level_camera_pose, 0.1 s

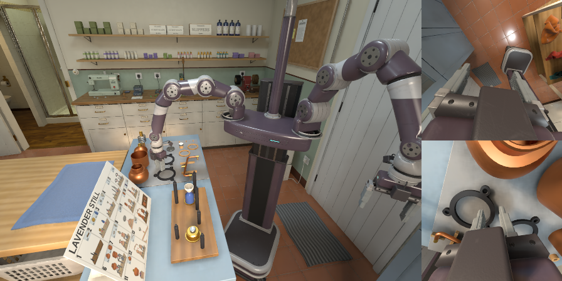R -303 702 939, 1 100 0, -81 1 58, 33. L 541 469 418, 0 100 0, -86 0 50, 94. Base. Camera 1585, 0 48 88, 100 -1 0
R424675485501600500419501558033 L635617355500600500414500550094 B500500500

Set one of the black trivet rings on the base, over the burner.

R424680485500600500419500558033
